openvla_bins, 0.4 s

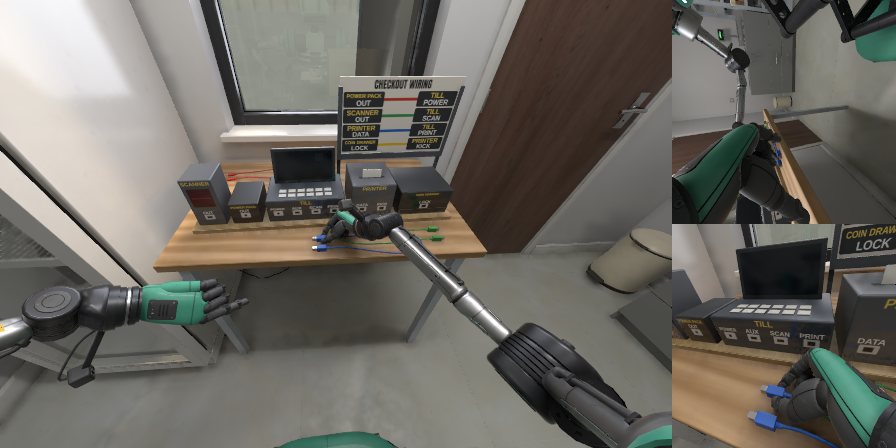R -34 38 671, -67 58 47, -6 -67 74, 3, tips 16 32 125, 16 58 127, 6 43 74, -10 40 66, -21 39 60. L -250 154 480, 18 -1 98, -97 -17 17, 72, tips 15 12 123, 15 -106 124, 6 -44 75, -10 -40 67, -22 -39 60. Base. Head -6 34. Camera 1293, 1 -74 -67

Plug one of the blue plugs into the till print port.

128 129 129 128 128 128 0 129 138 123 130 119 124 128 128 125 128 128 125 128 128 125 128 128 128 128 128 128 190 128 128 128 128 128 128 128 128 128 128 128 128 128 128 128 128 128 128 128 128
